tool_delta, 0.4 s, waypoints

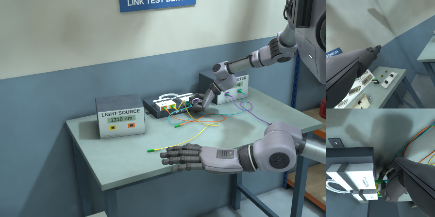R 94 738 1732, -99 9 15, 4 94 -34, 0, tips 10 45 105, 22 57 111, 5 45 62, -12 43 56, -28 40 51. L 66 563 837, -50 85 19, 84 52 -12, 29, tips 56 -104 74, 30 -143 97, 5 -153 102, -20 -145 97, -44 -122 85. Base. Camera 789, -1 40 92, 100 3 0

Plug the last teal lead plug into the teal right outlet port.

R499499499500500500507t506486503i500506499m500500510r500498509l501497508 L500500500500500500499t499500500i500500500m500500500r500500500
